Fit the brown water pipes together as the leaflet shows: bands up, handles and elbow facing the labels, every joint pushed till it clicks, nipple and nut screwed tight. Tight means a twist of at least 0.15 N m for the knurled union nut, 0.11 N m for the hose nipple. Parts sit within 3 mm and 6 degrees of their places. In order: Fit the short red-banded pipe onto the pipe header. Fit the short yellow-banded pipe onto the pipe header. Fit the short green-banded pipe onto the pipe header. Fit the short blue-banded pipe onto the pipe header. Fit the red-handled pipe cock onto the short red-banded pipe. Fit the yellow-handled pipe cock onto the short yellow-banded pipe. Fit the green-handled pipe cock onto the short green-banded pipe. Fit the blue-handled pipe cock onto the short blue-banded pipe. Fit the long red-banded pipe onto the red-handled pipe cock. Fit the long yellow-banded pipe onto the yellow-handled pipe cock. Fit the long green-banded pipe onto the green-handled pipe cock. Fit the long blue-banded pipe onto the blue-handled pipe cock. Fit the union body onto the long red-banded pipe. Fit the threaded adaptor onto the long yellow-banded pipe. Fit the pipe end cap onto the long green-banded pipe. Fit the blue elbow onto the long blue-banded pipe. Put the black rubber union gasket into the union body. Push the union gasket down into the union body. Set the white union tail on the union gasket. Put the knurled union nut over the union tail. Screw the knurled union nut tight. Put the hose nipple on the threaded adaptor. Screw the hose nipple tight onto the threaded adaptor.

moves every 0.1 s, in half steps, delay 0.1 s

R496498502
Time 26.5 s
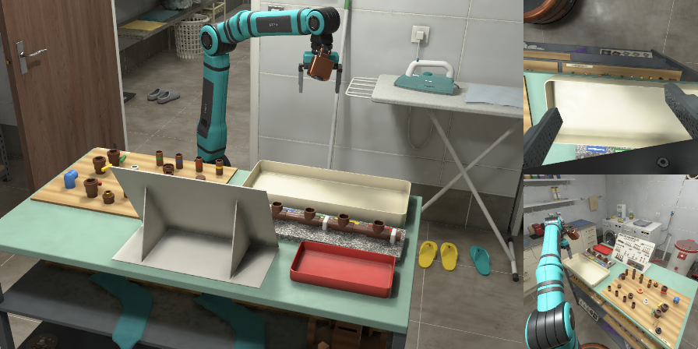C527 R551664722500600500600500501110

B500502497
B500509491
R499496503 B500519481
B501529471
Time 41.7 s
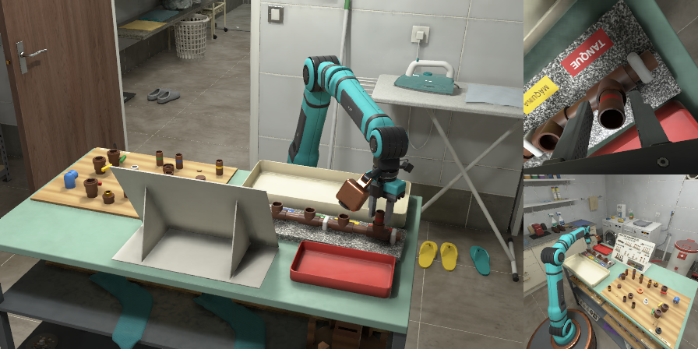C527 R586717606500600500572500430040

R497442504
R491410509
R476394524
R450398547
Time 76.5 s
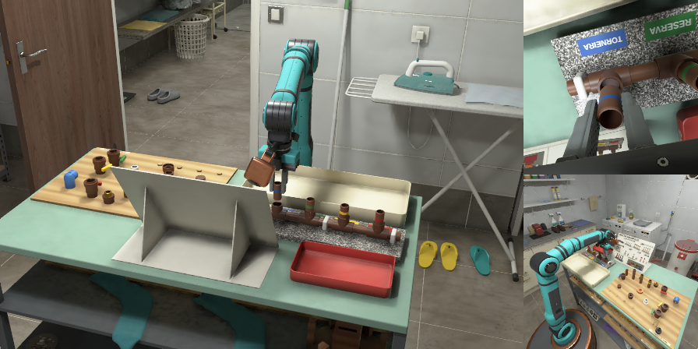C527 R515710630500600500594500467024

R499532503
R499532503
R501530502
R499530503
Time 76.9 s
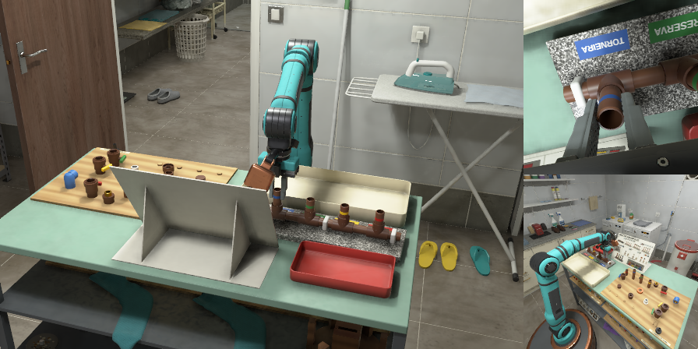C527 R515715630500600500594500467024

R500526504
R500518504
hold
R499504503
R499494503
R499492503
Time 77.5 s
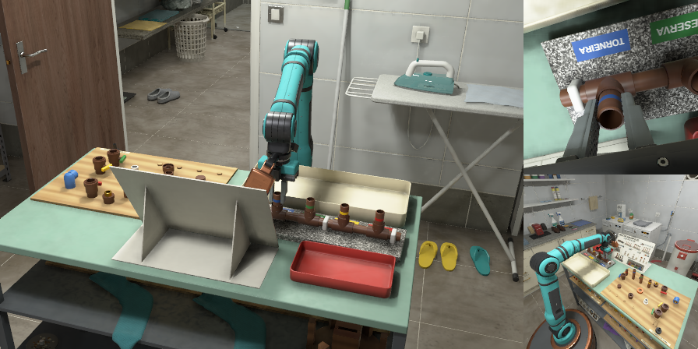C527 R515717630500600500594500467024

hold
hold
hold
R500496504
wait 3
R499496503500500500516
hold
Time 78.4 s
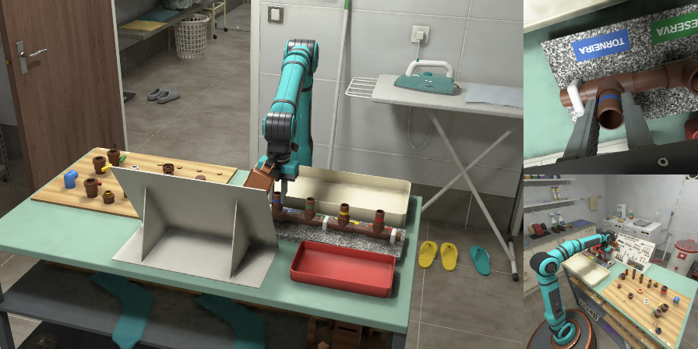C527 R515717630500600500594500467030

hold
R501498502
R502490504
R500472504
R497444504
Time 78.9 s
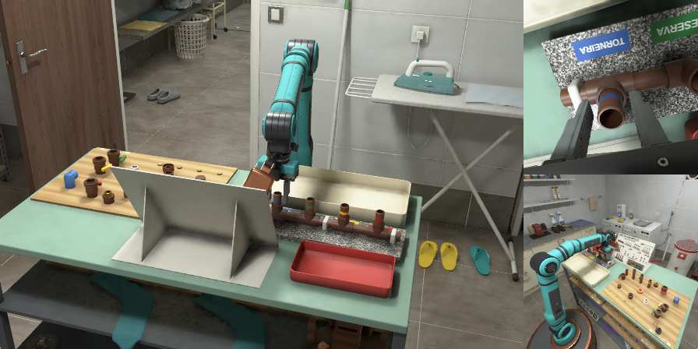C527 R515716630500600500594500467040

R489412506
R473394509500498500500
R440394520500494500500
R408414528500492500504
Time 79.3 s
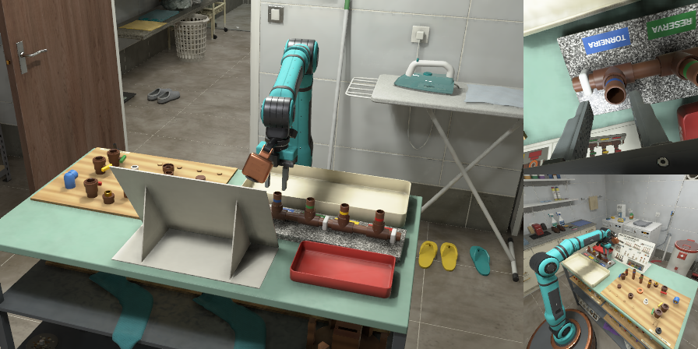C527 R512702631500600500595500468040

R380442533500490500500
R367468538500492500506
R360488539500492500500
R357500541500492500505
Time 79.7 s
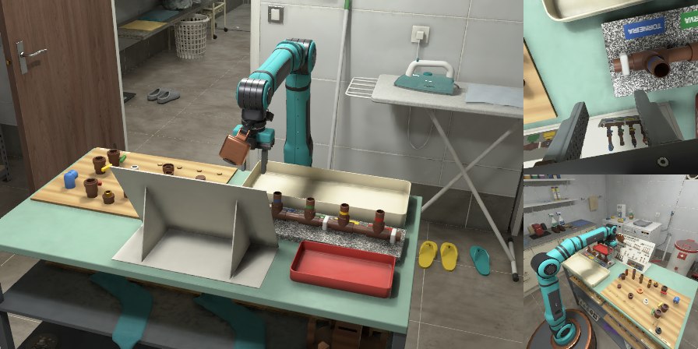C527 R492695636501600500596499473050

R357506541501492502500
R357506541501492502506
R357506541501492502500
R356504539501492502500
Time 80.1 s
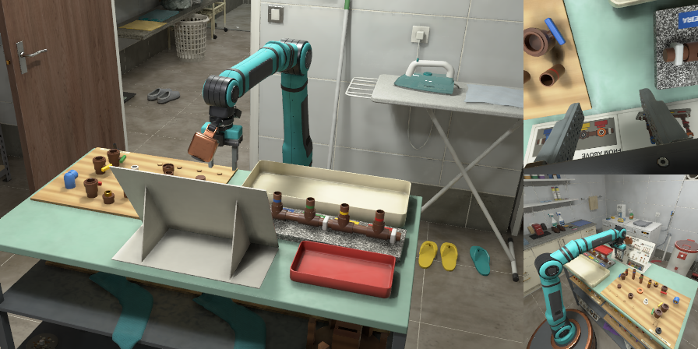C527 R469696642501600500597499477061

R354504540501492502500
R356504539499492503500
R357504541
R357504541500494500500
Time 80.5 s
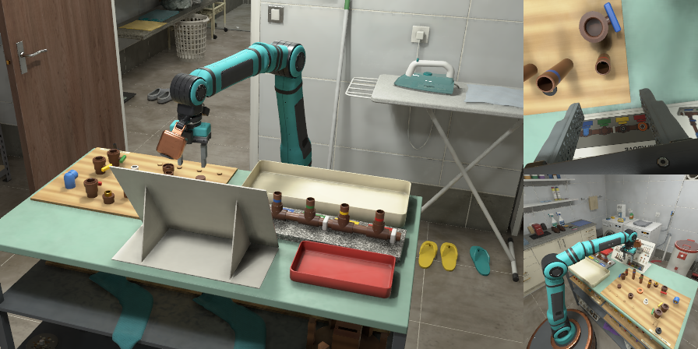C527 R446697648500600500598500481061

R357504541500492500500
R356508539501492502500
R358512538501492502500
R358518540501492502500
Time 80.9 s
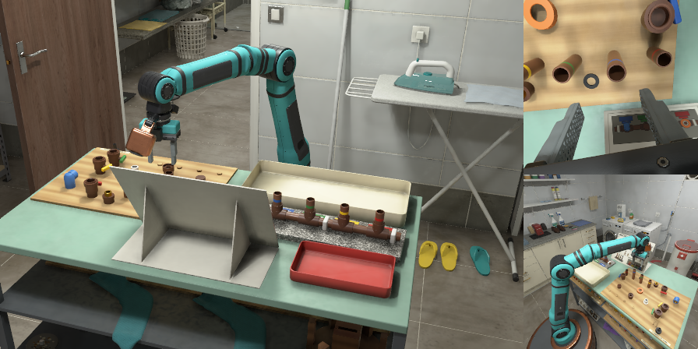C527 R423698654501600500599499485061

R360522539501492502500
R360528539501492502500
R362532538501492502500
R362536538500492500500
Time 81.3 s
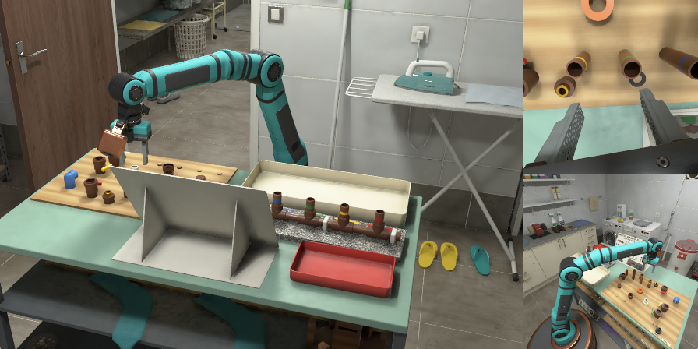C527 R400702660500600500599500490061

R362540538500494500500
R366542536498494501500
R374546535499494503500
R392548531499494503500
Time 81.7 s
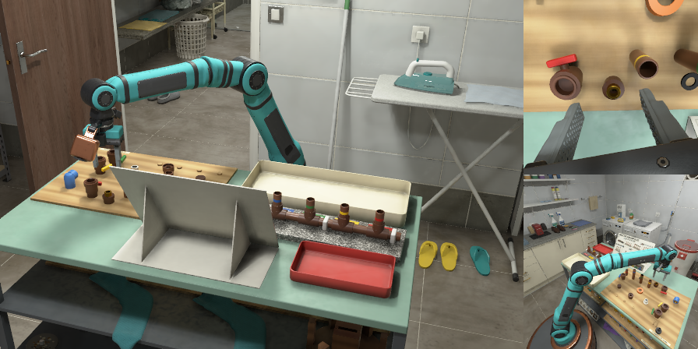C527 R379709665501600499600499493061

R422548523501494502500
R453538513
R479524507
hold
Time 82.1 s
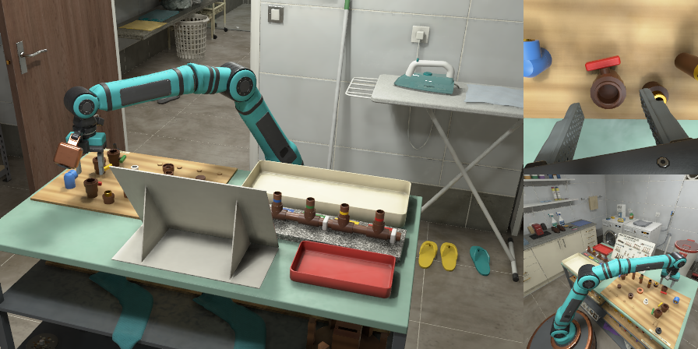C527 R368716668500600500600500496061

hold
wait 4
R504496500
hold
R504496498
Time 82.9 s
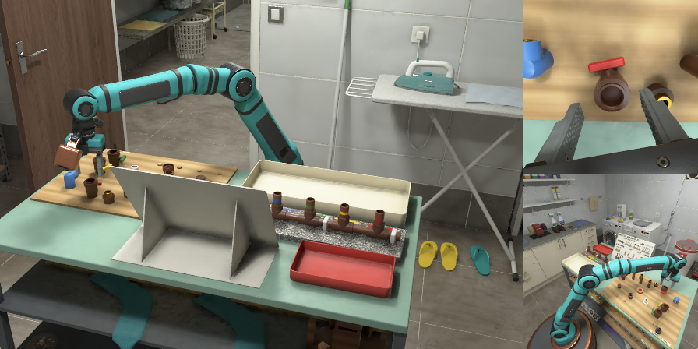C527 R368717668500600500600500496061

hold
hold
hold
hold
R503510501
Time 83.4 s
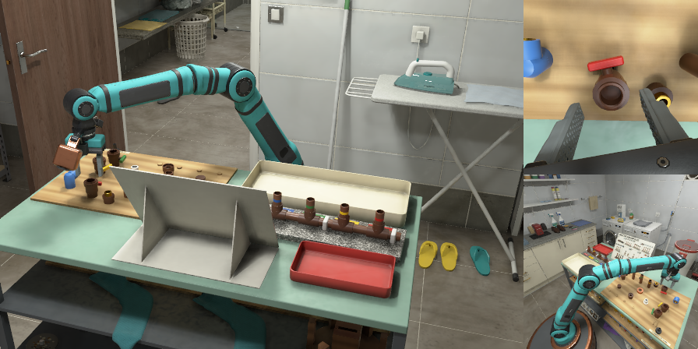C527 R368717668500600500600500496061

R504524500
R504544500
R503552501
R503552501
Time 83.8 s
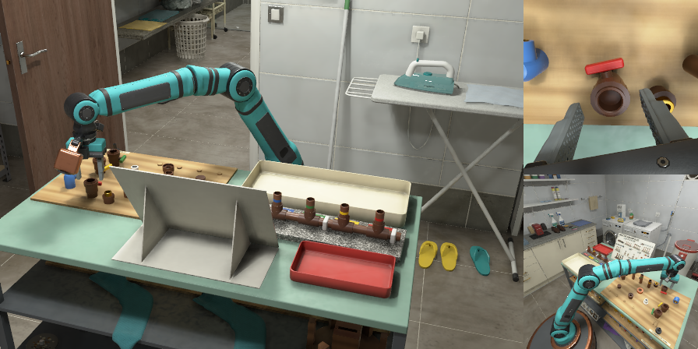C527 R368722668500600500600500496061

R503544501
R503528501
hold
hold
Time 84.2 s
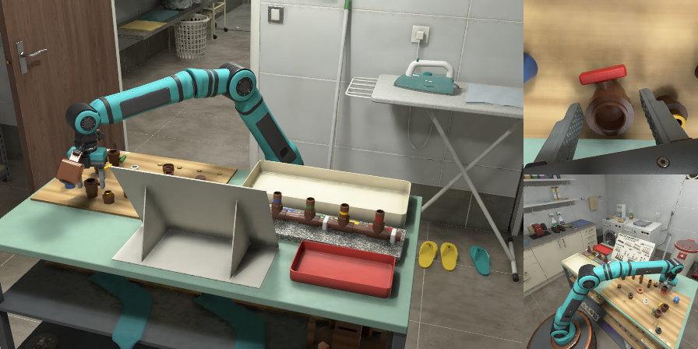C527 R368728668500600500600500496061

R503498501500498500460
R503496501500498500460
R503496501500500500460
R503496501500500500490
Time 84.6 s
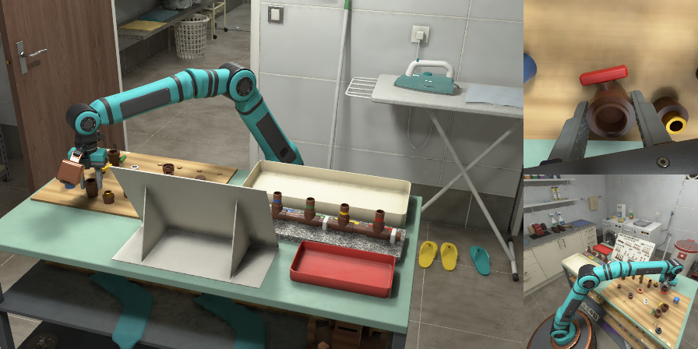C527 R368728668500600500600500496043

R503494501500500500490
R502480499500500500490
R505458497
R517428493500502500500
R536402488
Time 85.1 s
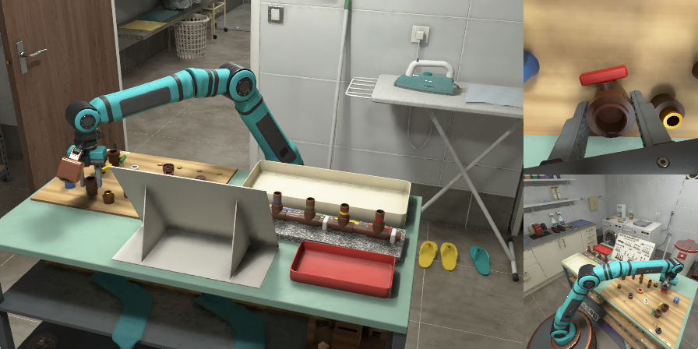C527 R369724668500600500600500496043

R562392477500504500500
R586396466500504500500
R607412458500506500500
R622428452500506500500
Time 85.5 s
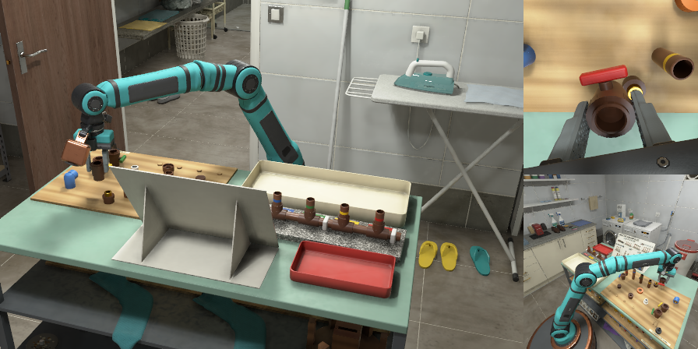C527 R380708663500600500600500494043

R630444450500506500500
R635456447
R638466448500504500500
R638470448500506500500
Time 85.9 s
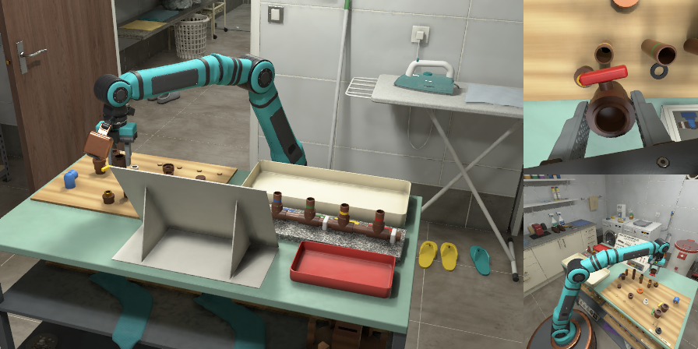C527 R401700655500600500600500491043

R640474452
R640478454499506498500
R642482457499506498500
R643484459
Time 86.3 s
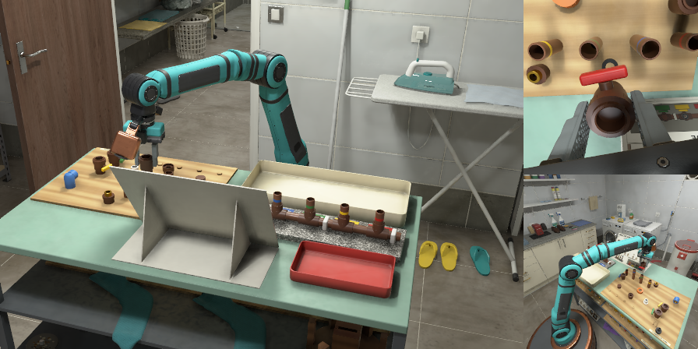C527 R423697647500600500599500488043

R644486461499504498500
R645488462499504498500
R644490465499504498500
R645492467500506500500
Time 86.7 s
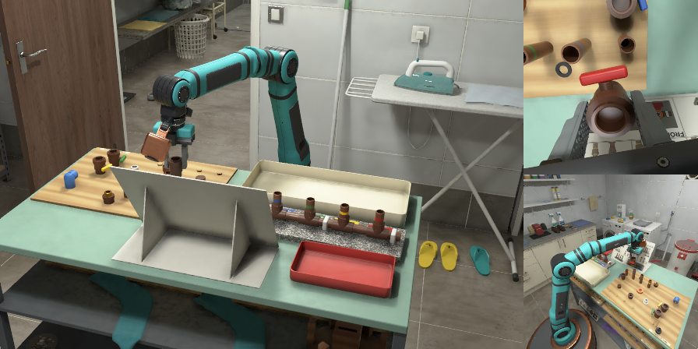C527 R446696640500600500599500485043

R645494467
R646496469497504499500
R646496469497504499500
R645498471499504498500
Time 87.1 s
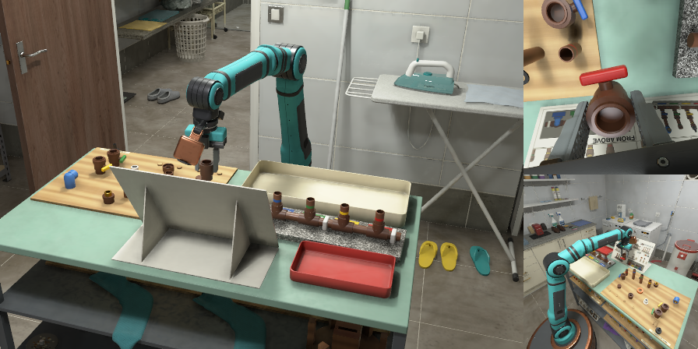C527 R469695635499600500599501483043

R645498471499504498500
R645498471499504498500
R645498471499504498500
R644498470499506498500
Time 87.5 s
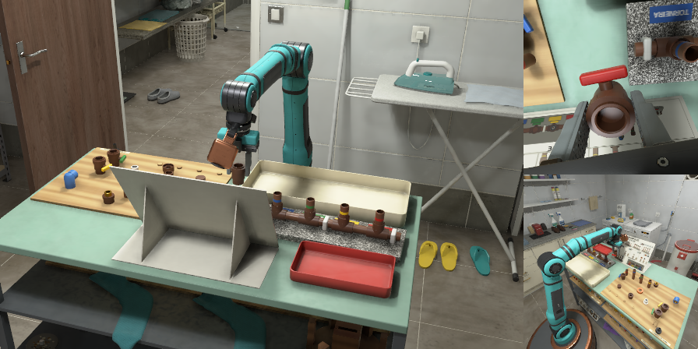C527 R492695630500600500598500481043

R646498469
R646498469500506500500
R646496469
R645496467499506498500
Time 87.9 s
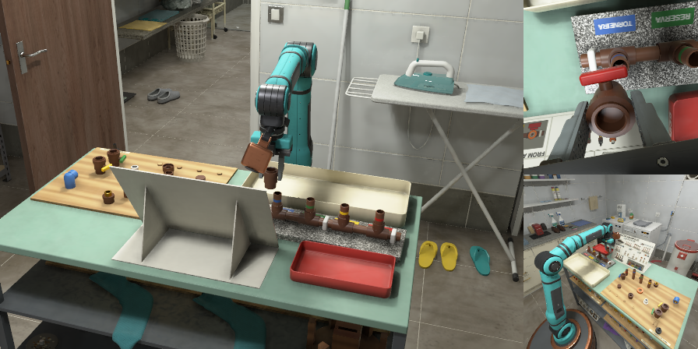C527 R515696625499600500597501478043

R644496465
R644496465499506498500
R644494465
R644494465500506500500
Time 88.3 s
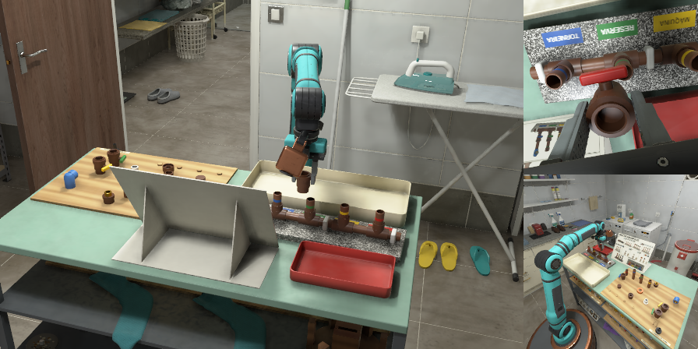C527 R538696619499600500597501475043

R643492463499506498500
R642492462
R642494462499504498500
R641494463499504498500
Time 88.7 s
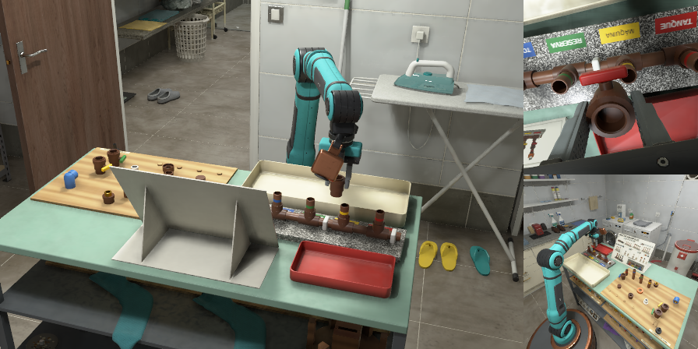C527 R561695613500600500596500472043

R637500464500504500500
R627506467500504500500
R600516475502504499500
R568520483499504498500
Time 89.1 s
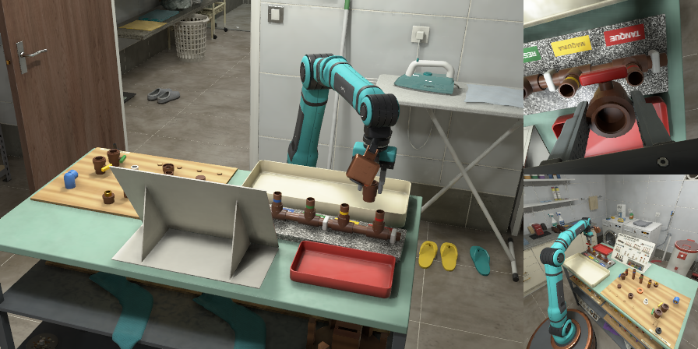C527 R582696607499600500595501470043

R535518493
R515508499499502498500
hold
hold
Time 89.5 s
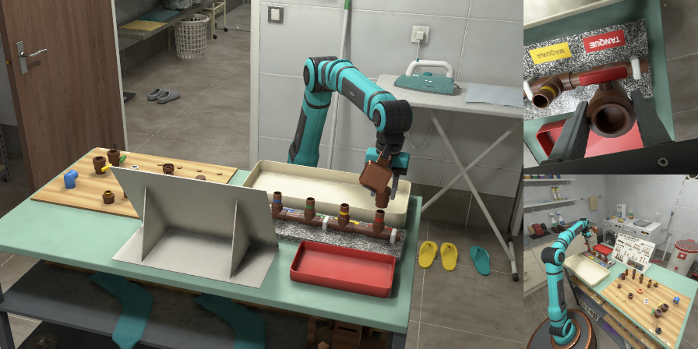C527 R586698606500600500595500469043

hold
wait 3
R497496506
hold
hold
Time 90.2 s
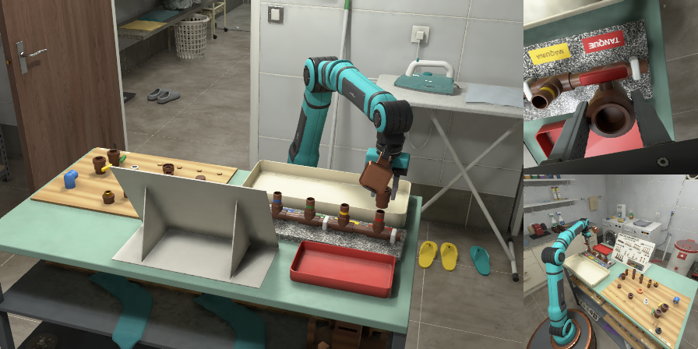C527 R586699606500600500595500469043

hold
hold
R498510501
R497524499
R499534498
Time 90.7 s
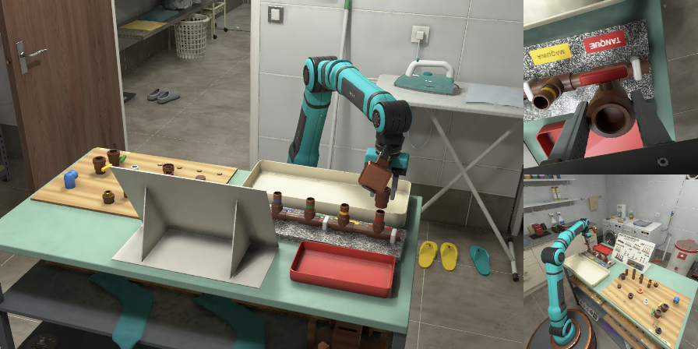C527 R586700606500600500595500469043

R500536500
R501534502
R500532504
R499530503
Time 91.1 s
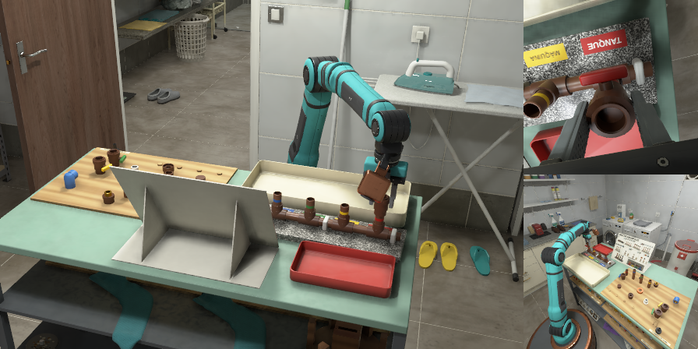C527 R586706605500600500595500469043

R499528503
R499524503
R501522502
R501508502
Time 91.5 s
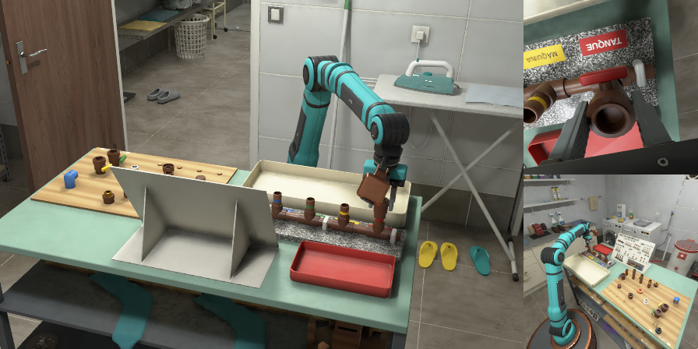C527 R586707606500600499595500469043

R501496502
R499494503
hold
R499494503
hold
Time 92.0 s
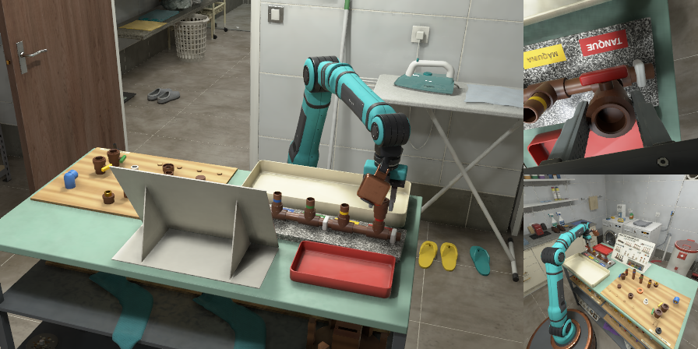C527 R586707606500600500595500469043

hold
R499494503498500501516
hold
hold
hold
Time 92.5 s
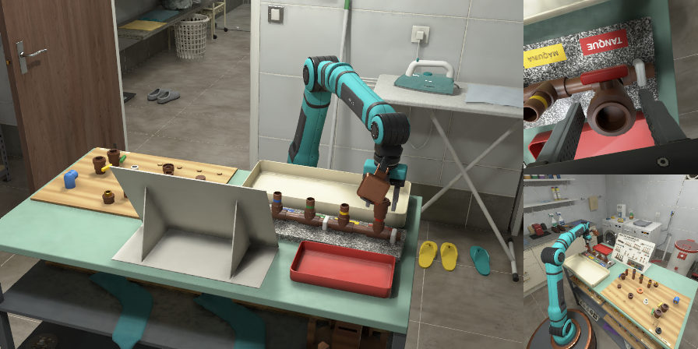C527 R586707606500600500595500469059

R501486502
R501468502
R497438504500502500500
R490406507
R469390518500510500500
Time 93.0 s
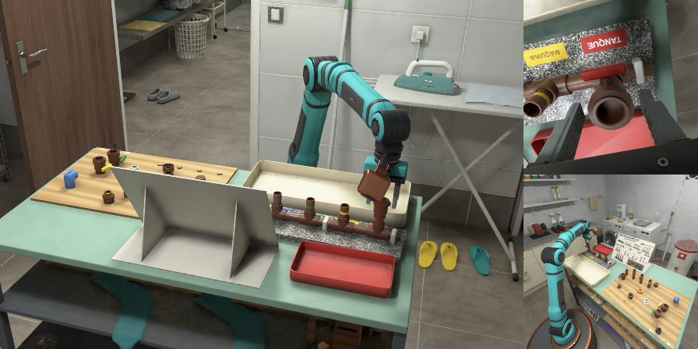C527 R586702605500600500595500468059

R438390532500518500500
R406414549500526500500
R382444559500528500500
R370474566500526500500
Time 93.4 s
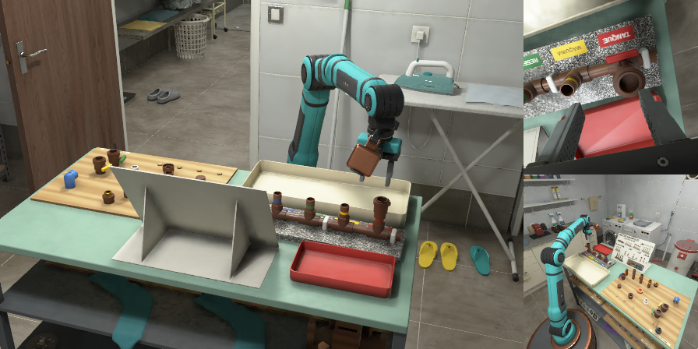C527 R576686610500600500591500459059

R365496566500524500500
R363508567500522500500
R362516568501524502500
R362516568501524502500
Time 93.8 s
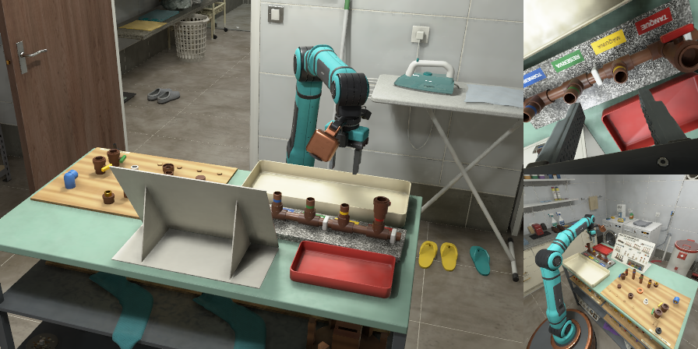C527 R554685620501600500585499447059

R362518568501526502500
R362516568501524502503
R362516568501524502500
R362516568499524503500
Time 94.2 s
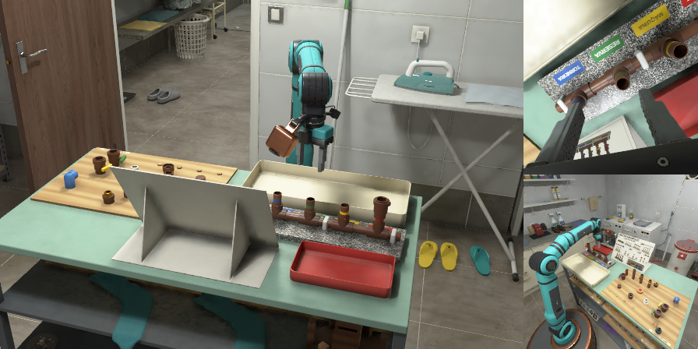C527 R532688630501600500577500436062

R362518568498524501500
R362518568498522501500
R362518568501522502500
R362518568501522502500
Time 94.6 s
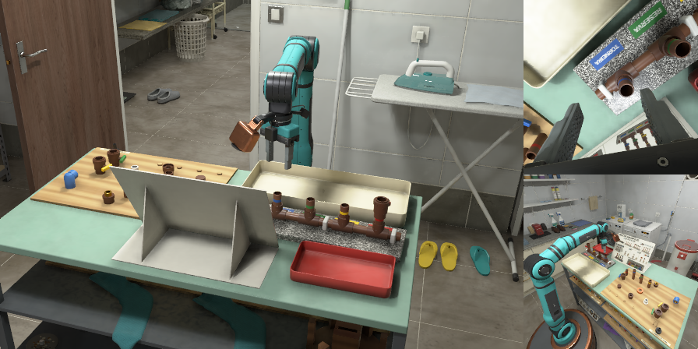C527 R510691641501600499568499427062

R362516568501522502500
R362516568501520502500
R362516568501520502500
R362518568501520502500
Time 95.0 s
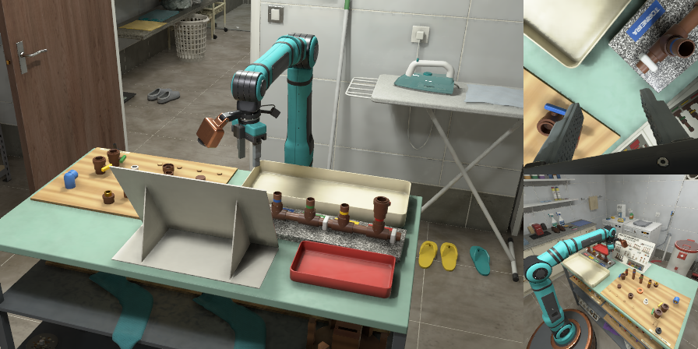C527 R488694651501600500559499419062

R360518569499520503500
R360518569499520503500
R359518567501520502500
R361518566501520502500
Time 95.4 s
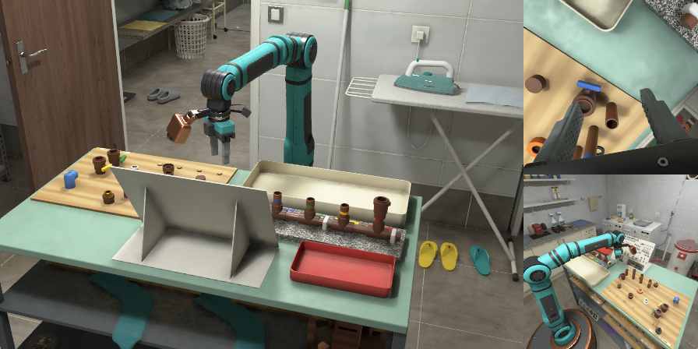C527 R466698661501600499549499413062

R361518566501522502500
R361518566501522502500
R362518568501522502500
R361518566501522502500
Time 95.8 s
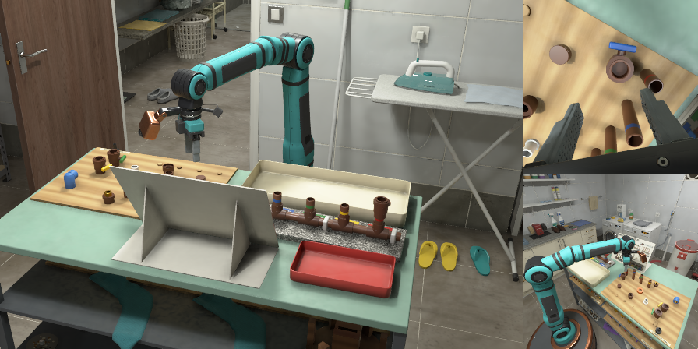C527 R444701672501600500538499408062

R361518566501522502500
R361518566501524502500
R359518567501524502500
R359518567501524502500
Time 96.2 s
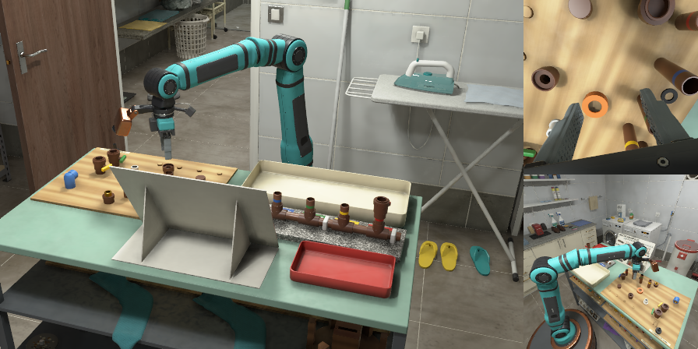C527 R422704682501600500526499403062

R361518566501524502500
R361518566501524502500
R361518566501524502500
R361520566501524502500
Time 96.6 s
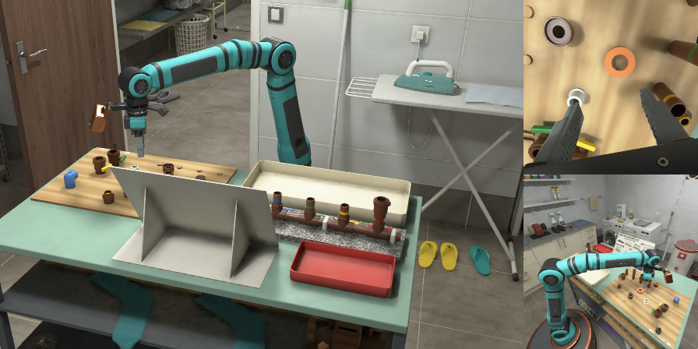C527 R400707692501600500513499401062

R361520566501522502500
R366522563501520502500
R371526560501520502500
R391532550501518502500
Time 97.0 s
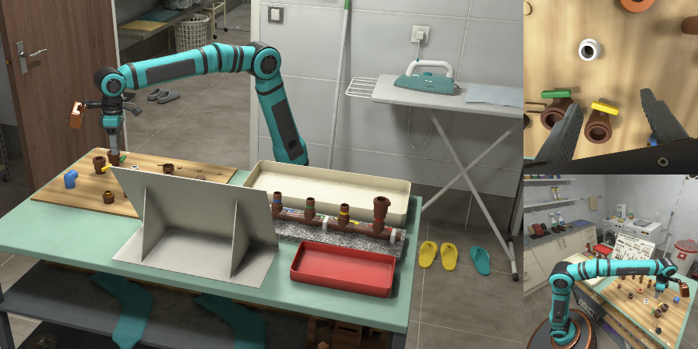C527 R378711702501600499501499400062

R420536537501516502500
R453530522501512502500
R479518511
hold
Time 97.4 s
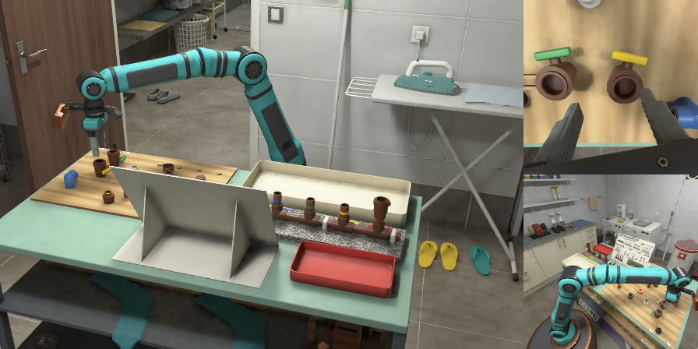C527 R365716708500600500492500400062

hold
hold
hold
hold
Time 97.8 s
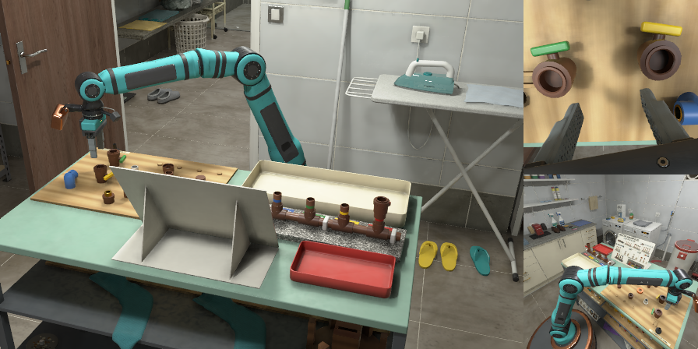C527 R364717709500600500491500400062

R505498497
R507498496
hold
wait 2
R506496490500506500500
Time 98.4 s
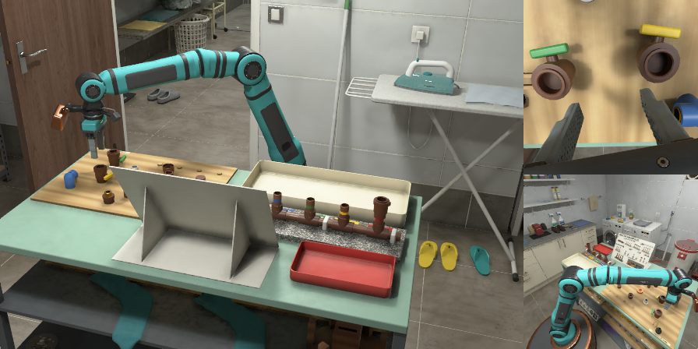C527 R365717708500600500491500400062

R509496479500514500500
R515496460500526500500
R519496445500536500500
R521496437500542500500
